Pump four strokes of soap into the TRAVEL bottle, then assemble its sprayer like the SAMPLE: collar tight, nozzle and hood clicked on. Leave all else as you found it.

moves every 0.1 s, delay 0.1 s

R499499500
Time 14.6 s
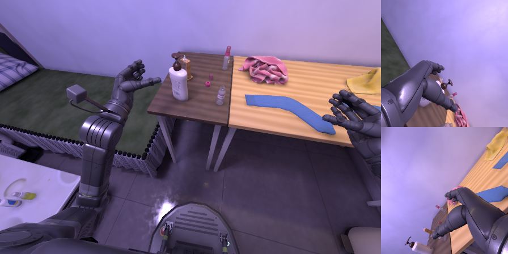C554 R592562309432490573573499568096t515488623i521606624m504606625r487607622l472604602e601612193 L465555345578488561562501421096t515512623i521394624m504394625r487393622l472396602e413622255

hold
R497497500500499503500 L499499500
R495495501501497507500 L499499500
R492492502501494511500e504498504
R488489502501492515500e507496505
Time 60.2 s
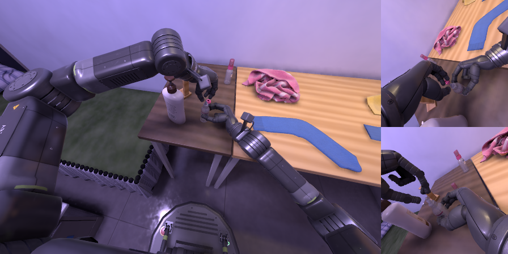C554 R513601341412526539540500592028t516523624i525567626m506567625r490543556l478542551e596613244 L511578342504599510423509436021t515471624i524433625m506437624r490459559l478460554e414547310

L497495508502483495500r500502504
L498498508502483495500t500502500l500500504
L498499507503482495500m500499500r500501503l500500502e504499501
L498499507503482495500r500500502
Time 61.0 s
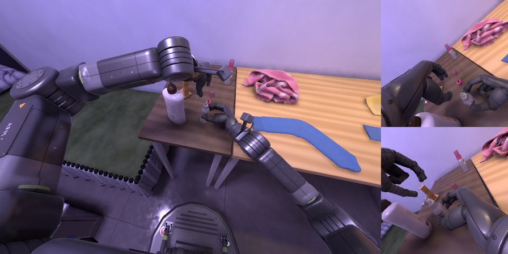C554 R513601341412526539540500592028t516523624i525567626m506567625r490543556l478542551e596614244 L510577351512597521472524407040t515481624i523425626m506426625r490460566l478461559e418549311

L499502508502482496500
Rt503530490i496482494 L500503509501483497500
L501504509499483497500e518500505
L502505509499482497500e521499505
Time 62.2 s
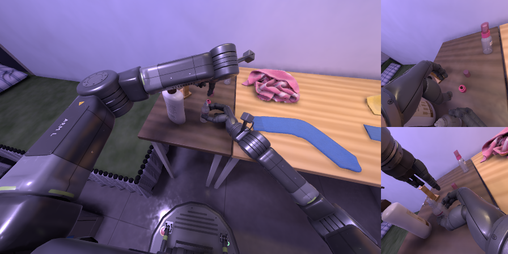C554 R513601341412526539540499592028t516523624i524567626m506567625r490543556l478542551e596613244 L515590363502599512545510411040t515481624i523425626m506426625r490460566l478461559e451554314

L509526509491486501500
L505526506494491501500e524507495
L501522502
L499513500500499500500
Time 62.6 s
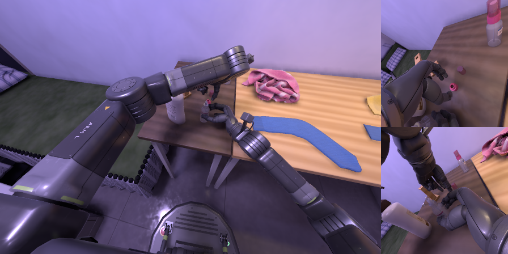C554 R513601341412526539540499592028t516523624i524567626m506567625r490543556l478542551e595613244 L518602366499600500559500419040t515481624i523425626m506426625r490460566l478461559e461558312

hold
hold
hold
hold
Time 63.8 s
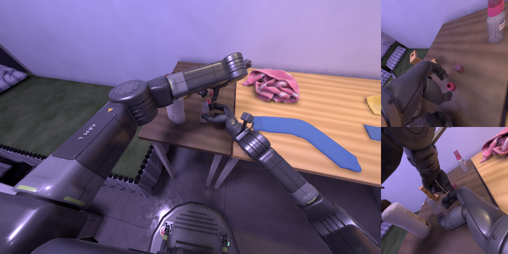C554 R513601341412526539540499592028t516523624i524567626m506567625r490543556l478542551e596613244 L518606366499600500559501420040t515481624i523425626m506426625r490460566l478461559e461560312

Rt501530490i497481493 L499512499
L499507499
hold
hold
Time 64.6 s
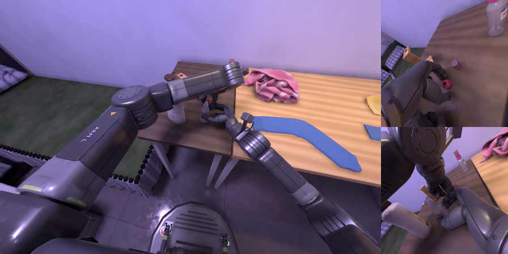C554 R513601341412526539540499592028t516523624i524567625m506567625r490543556l478542551e596613244 L518610366499600500559501419040t515481624i523425626m506426625r490460566l478461559e461562312

Lt500496500i500505500m500505500
hold
Lt500496500i500505500m500505500
Lt500497500i500505500m500505500
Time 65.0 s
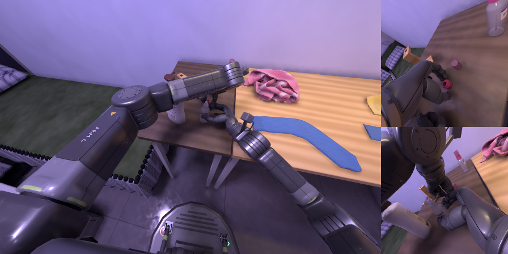C554 R513601341412526539540499592028t516523624i524567625m506567625r490543556l478542551e596613244 L518610366499600500559501419031t515477624i523430626m506431625r490460566l478461559e461562312

Lt500497500i500505500m500505500
Lt500497500i500506500m500505500
Lt500497500i500506500m500505500
Lt500497500i500506500m500505500
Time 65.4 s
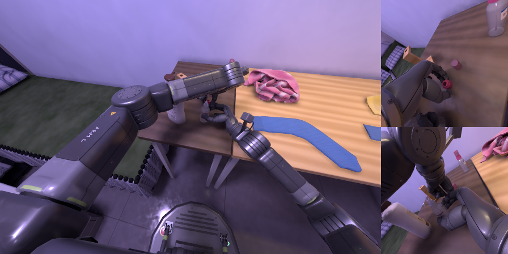C554 R513601341412526539540499592028t516523624i524567625m506567625r490543556l478542551e596613244 L518610366499600500559501419023t515474624i523436626m506436625r490460566l478461559e461562312

Lt500501500i500501500m500505500
Lm500505500
Lt500499500i500502499m500501500
Lt501491499i500506499m500502499r500500499
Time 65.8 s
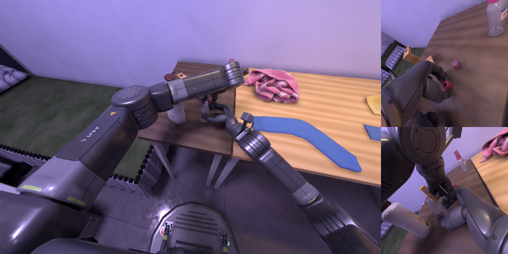C554 R513601341412526539540499592028t516523624i524567625m506567625r490543556l478542551e596613244 L518610366499600500559501419021t515476624i524438626m506441626r490460566l478461559e461562312

Lt501485497i499508498m500503498r500500497l501500497
Lt501488497
L499495499t501487497m500505498r500500497
L499487499r500500497l501499498
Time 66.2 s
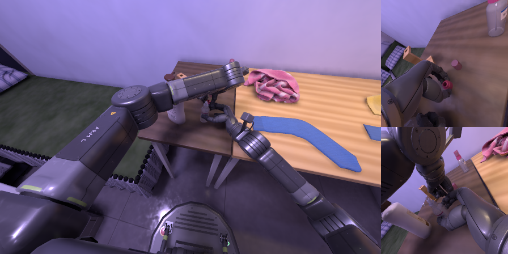C554 R513601341412526539540499592028t516523624i524567625m506567625r490543556l478542551e596613244 L518610366499600500559501419018t515473624i524439626m506441625r490460564l479461557e461562312

L497478498502498499500r500500497l501499498
L494473495504495497500i499508497m500505497r500500497l500500498
L490473492507492494500r500500497l500500498e483488504
L487477490509490493500e479487505
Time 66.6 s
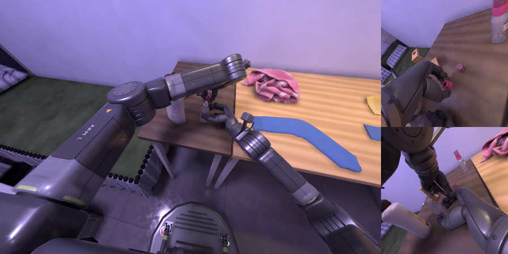C554 R513601341412526539540500592028t516523624i524567625m506567625r490543556l478542551e596613244 L516599364504600506565502424018t514473624i524440625m507441625r490460560l479460554e456558313

L486481488510489493500t502485496m499505498r500499497l500499498e479487504
L487483486509488493500t502484496i498508498m499506498e483487503
L489479482506486495500t503483495i498509497l500499498e490481501
L492474477502485497500t503483495i498510497m500507497r499499499e500472500
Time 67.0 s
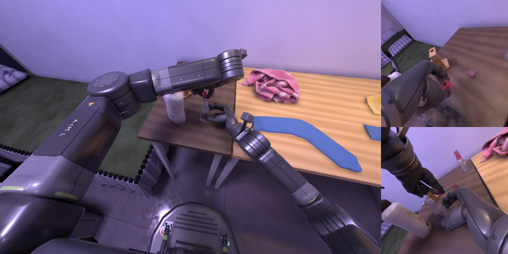C554 R513601341412526539540500592028t516523624i524567625m506567625r490543556l478542551e596613244 L511591359511597521578505438018t515473624i524439626m506441625r490459557l479459552e449551315

L497471474496486500500e508457497
L502472473490488503500r499499499e518448493
L505473474487489505500e524447488
L507475475486491505500e526453485
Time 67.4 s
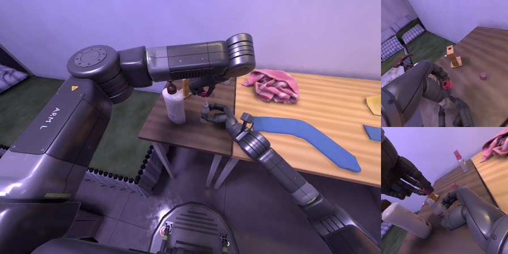C554 R513601341412526539540499592028t516523624i523567625m506567625r490543556l478542551e596614244 L510580348504599512589502454017t515472624i524439626m506441625r490458556l478458551e455531312

L506486480488493504500e522469487
L503503489493496503500e513489493
L500510495497491501500e513501498
L499506498499478500500e519499495
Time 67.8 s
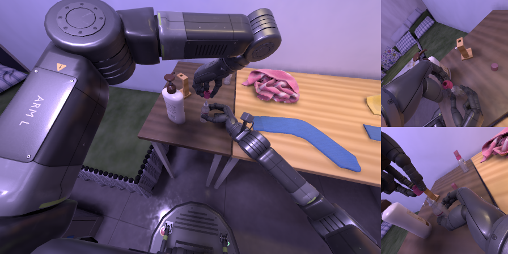C554 R513601341412526539540499592028t516523624i524567625m506567625r490543556l478542551e596614244 L512579342499600501593501464017t515473624i524439626m506441625r490458556l478458551e462523308

L499500499499476500500e519496493
L500497499500487500500
L499499499
hold
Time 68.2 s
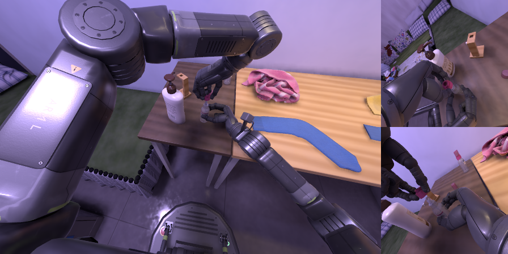C554 R513601341412526539540500592028t516523624i523567625m506567625r490543556l478542551e595613244 L512579341499600500599501485017t515473624i524439626m506441625r490458556l478458551e467522307

hold
hold
hold
L499500499
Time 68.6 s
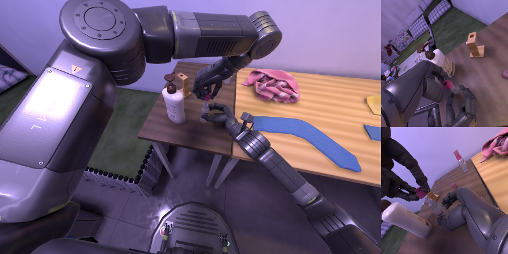C554 R513601341412526539540500592028t516523624i523567625m506567625r490543556l478542551e596613244 L512579342499600500599501485017t515473624i524439626m506441625r490458556l478458551e467522307

hold
L499500499
hold
hold
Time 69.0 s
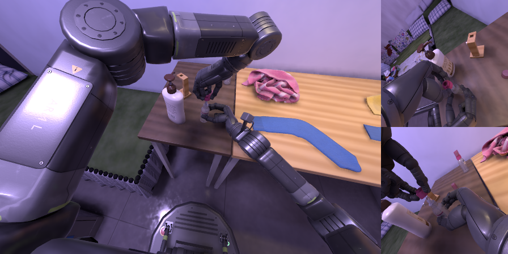C554 R513601341412526539540500592028t516523624i523567625m506567625r490543556l478542551e596613244 L512579341499600500599501485017t515473624i524439626m506441625r490458556l478458551e467522307

L498502498
L496505497
L496509498
L498511499i498511496m499506497r500499500e498513505
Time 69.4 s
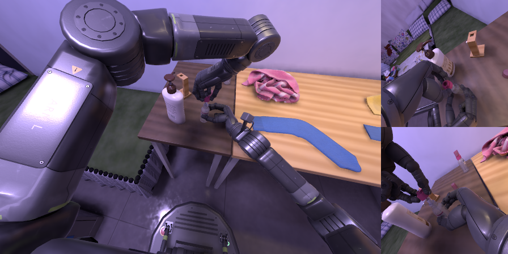C554 R513601341412526539540500592028t516523624i523567625m506567625r490543556l478542551e596613244 L511581341499600500599501485017t515472624i524439626m506441625r490458556l478458551e466523307

L499511499e498512504
L499509499
Rt500530490i498482494m500488495 L499507499
L499506499e499507502
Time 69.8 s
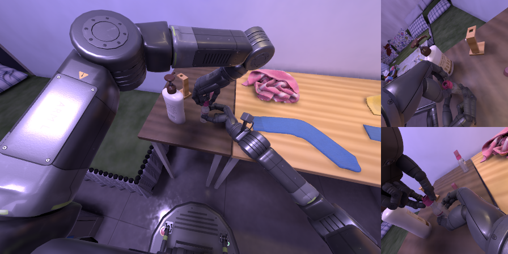C554 R513601341412526539540500592028t515523624i524567625m506567625r490543556l478542551e596614244 L511586341499600500599501485017t515473624i525440626m506441624r490457556l478458551e466527309

L499506499e499507502
Le500507502
hold
hold
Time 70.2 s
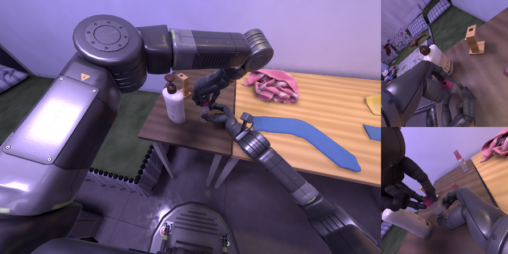C554 R513601341412526539540500592028t515523624i524567625m506567625r490543556l478542551e596614244 L511586341499600500599501485017t515472624i525440625m506441624r490457556l478458551e465528310

hold
hold
hold
hold
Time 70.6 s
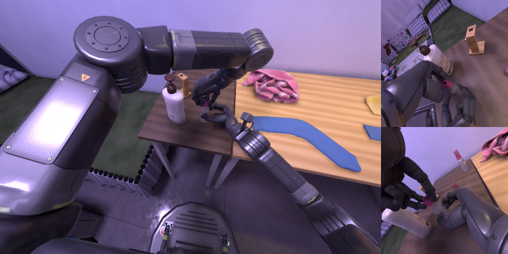C554 R513601341412526539540500592028t515523624i524567625m506567625r490543556l478542551e596614245 L511586341499600500599501485017t515472624i525440625m506441624r490457556l478458551e465528310

hold
L499502499i497512496m500505499
L499500499
L500501499
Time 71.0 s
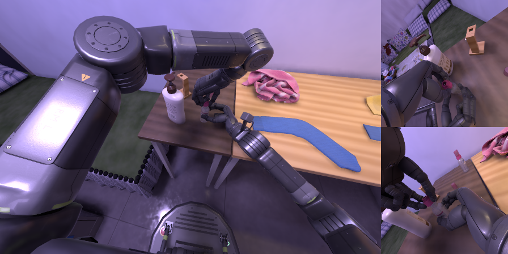C554 R513601341412526539540500592028t515523624i524567625m506567625r490543556l478542551e596613244 L511586341499600500599501485017t515472624i524439626m506441625r490457556l478458551e465528309

L501501498
L501502498
hold
L499503499
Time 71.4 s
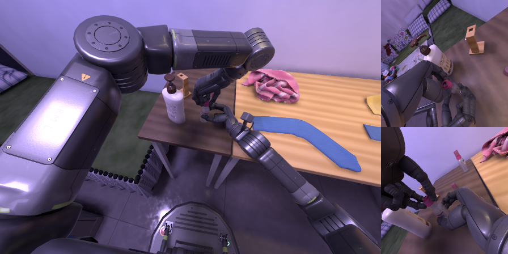C554 R513601341412526539540500592028t515523624i524567625m506567625r490543556l478542551e596613244 L512586341499600500599501485017t515472624i524439626m506441625r490457556l478458551e465528309

L499504499
Rt502530490
L500505500
hold
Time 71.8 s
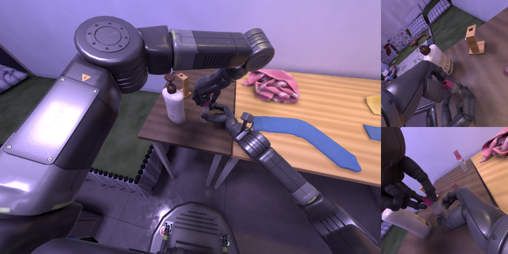C554 R513601341412526539540500592028t515523624i524567625m506567625r490543556l478542551e596613244 L512586341499600500599501485017t515472624i524439626m506441625r490457556l478458551e466528309

hold
hold
hold
hold
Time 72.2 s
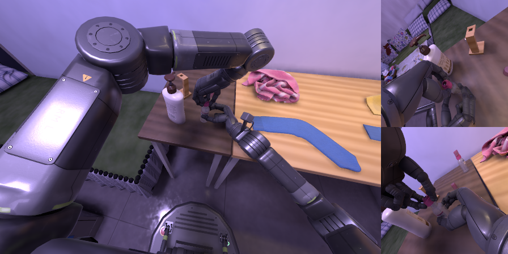C554 R513601341412526539540500592028t516524624i524567625m506567625r490543556l478542551e596613244 L512586341499600500599501485017t515472624i524439626m506441625r490457556l478458551e466528309

hold
hold
hold
L499502498
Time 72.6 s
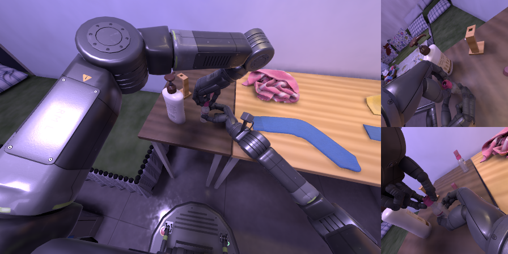C554 R513601341412526539540500592028t516523624i524567625m506567625r490543556l478542551e596613244 L512586341499600500599501485017t515472624i524439626m506441625r490457556l478458551e466528309

L499500498
L500500498
L500501497
hold
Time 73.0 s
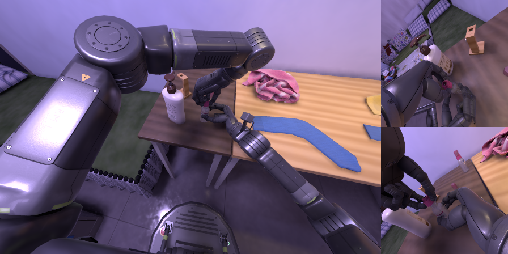C554 R513601341412526539540500592028t516523624i524567625m506567625r490543556l478542551e596613244 L512586340499600500599501485017t515472624i524439626m506440625r490457556l478458551e465528309

L499501499
L499501499t501487497i498512496m501505498
L499501499t501490498i498510497m501504499
L499501499
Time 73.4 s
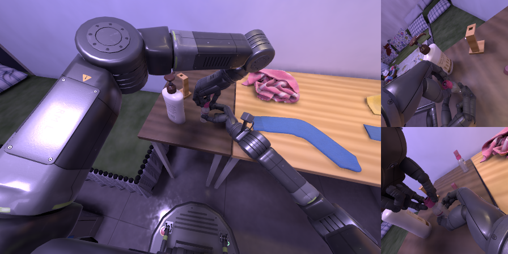C554 R513601341412526539540500592028t516523624i524567625m506567625r490543556l478542551e596613244 L512587340499600500599501485018t515473624i524439626m507441625r490457556l478458551e465529309

L499501499m500503499
Lt501488497
hold
Lt501487497
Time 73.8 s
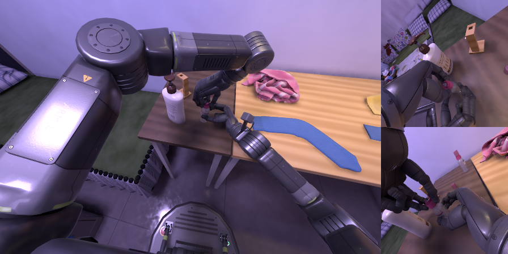C554 R513601341412526539540500592028t516523624i524567625m507567625r490543556l478542551e596613244 L512587340499600500599501485018t515474624i524440626m507441626r490457556l478458551e465529309

Lt501488497
hold
hold
L499500500500523499500
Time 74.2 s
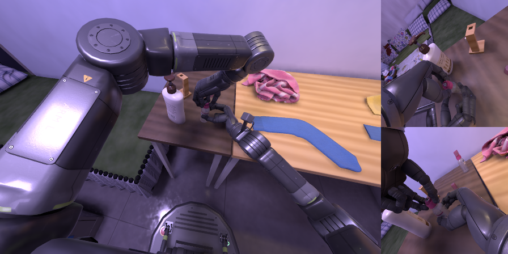C554 R513601341412526539540500592028t516523624i524567625m507567625r490543556l478542551e596613244 L512587340499600500599501485018t515474624i524439626m507441626r490457556l478458551e465529309

L498500501500545499500
L498499500500554500500t501486496i498510496m500504498
L499499501499554500500t502484496i498511496
L500499501499553500500t502483496i498512496m499505498
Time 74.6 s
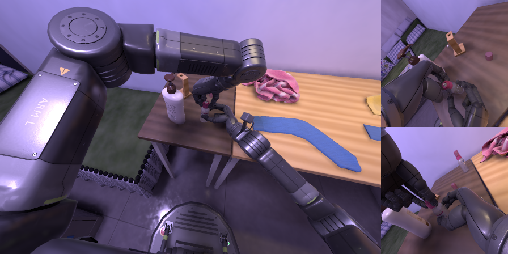C554 R513601341412526539540500591028t516523624i524567625m507567625r490543556l478542551e596613244 L511587341499600500570501429018t515473624i523439626m507441625r490457556l478458551e451524311

L500499500500554500500t502483495
L500499499500553499500e451500498
L500500499499553499500
L500500499499554500500
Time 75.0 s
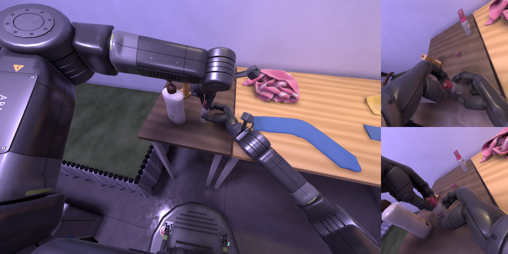C554 R514601341412526539540500592028t516523624i524567625m507567625r490543556l478542551e596613244 L512588341499600500497500400018t515473624i523439626m506441625r490457556l478458551e431525311

L500500499499553500500e460514495
L501499499499548499500
L501500499499543499500
L501500499499540500500t500484496
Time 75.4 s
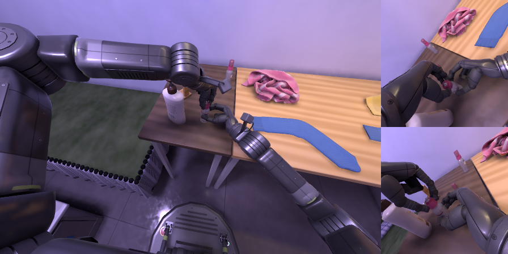C554 R514601341412526539540499592028t515523624i524566625m507567625r490543556l478542551e596614244 L513588341499600500424499435017t515473624i523439626m506441625r490457556l478458551e417531309

L500500499500539500500
L501499499500539499500
L501499498499542500500e512542509
L500499498500547500500e522549510
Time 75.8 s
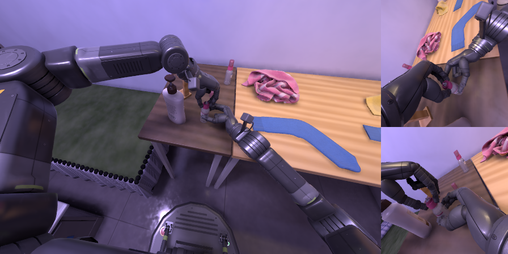C554 R514601341412526539540499591028t515523624i524567625m507567625r490543556l478542551e596614244 L513588341499600500401499490018t514473624i523440626m506441625r490457556l478458551e418544311

L499500498500550500500
L500500497500552500500
L501499497500543500500
Rt503531490i497482494 L500499498500523500500t503483496
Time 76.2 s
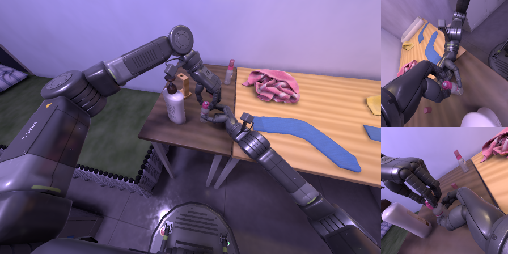C554 R513601341412526539540499591028t515523624i524566625m507567625r490543556l478542551e596614244 L513588340500600500415500553018t513473624i523440626m506441625r490457556l478458551e433553314

hold
hold
L500499499500500500500
L500499499
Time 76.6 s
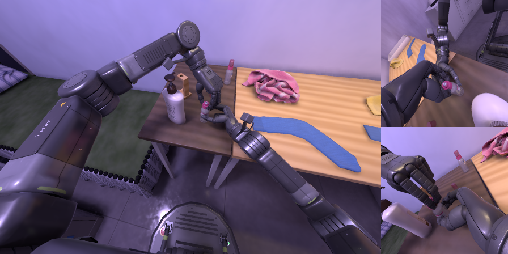C554 R513601341412526539540499592029t515523624i524567625m507567625r490543556l478542551e596614244 L513588340500600500422500563018t514473624i523440626m506441625r490457556l478458551e435553315

hold
hold
hold
hold
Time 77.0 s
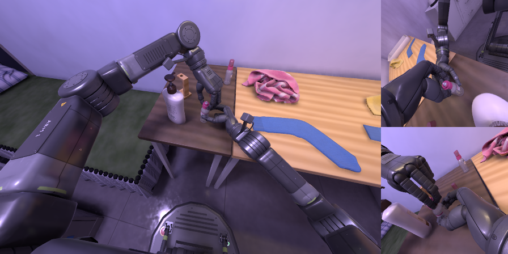C554 R513601341412526539540499592029t516523624i524567625m507567625r490543556l478542551e596614244 L513588340500600500422500563018t514473624i523440626m506441625r490457556l478458551e435553315

hold
hold
hold
hold
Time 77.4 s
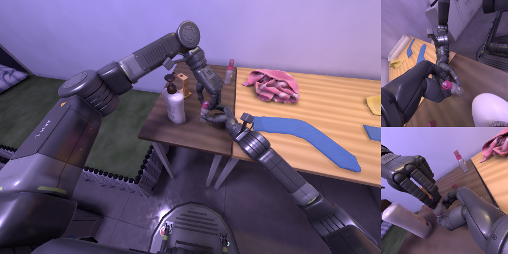C554 R513601341412526539540499592029t516523624i524567625m507567625r490543556l478542551e596614244 L513588340499600500422500563018t514473624i523440626m506441625r490457556l478458551e435553315

Lt503484496i499510496
L500498499t501493498i499505498m500502499
Lt500501500i500499500m500499500
L500497499500496500500t500501500
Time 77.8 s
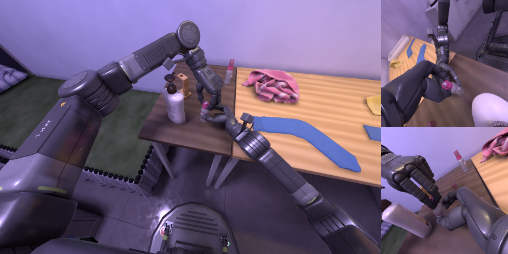C554 R513601341412526539540499592029t516523624i524567625m507567625r490543556l478542551e596614244 L513588340499600500422500563019t514474624i523439626m506440626r490457556l478458551e435553315

L499498499500477500500t500501500i500498500m500498500
Rt503531489m499489496 L497499500501458500500t500501500i500498500m500498500e459497493
L496499500501451500500t500503500i500496500m500496500
L497498500500451500500t501505500i500492500m500491499r500501502l500500503
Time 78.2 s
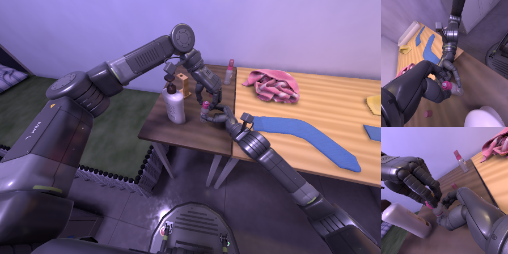C554 R513601341412526539540499592029t516523624i524567625m506567625r490543556l478542551e596614244 L512588340499600500403499525024t513476625i523437626m506437626r490457556l478458551e422551312

L499499500500454499500t501502500m500491499r500502506l500501503
L500499499501456499500t501499500m500495500r500501504l501502506
L500499499500456500500t501497500l500501504
L500499499500456500500m500501500r500500502l500500503
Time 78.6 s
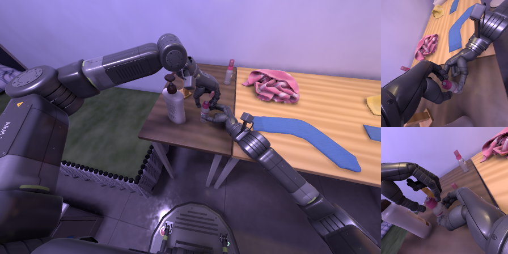C554 R513601341412526539540499592028t516523624i524567625m506567625r490543556l478542551e596613244 L512588341499600500409499458034t514478625i523430626m506429625r490459561l479460556e415544310

L500499499500455500500l500500502
L500499500500452500500r500500502
L501499500501448500500r500500502
L501500499501447500500r500500502l501500501
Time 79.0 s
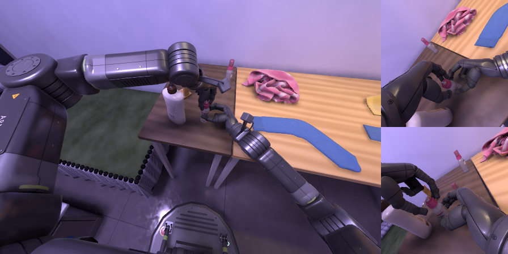C554 R513601341412526539540499592028t516523624i524567625m506567625r490543556l478542551e596613244 L512588341500600500467499405032t515476625i523430626m506430625r490459563l478460558e425540313

L500499499501445500500r500500502e548493507
L500499499500445501500e551484503
L500500499499446501500r500501501l500501501e553472497
L500500499499446501500r500501501e553463490
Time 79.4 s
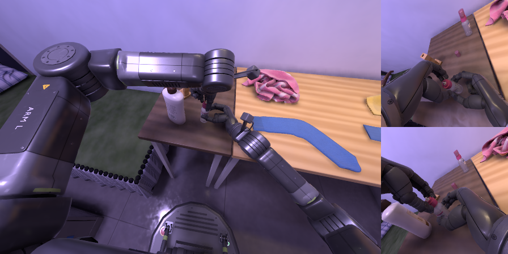C554 R513601341412526539540500592028t516523624i524567625m506567625r490543556l478542551e596613244 L512588341500600500546500411032t515476625i523430626m506430625r490459565l479461559e445533313

L499498499500445501500e553464485
L499497499501445500500e544493491
L500498499501448500500
L499500499500465500500
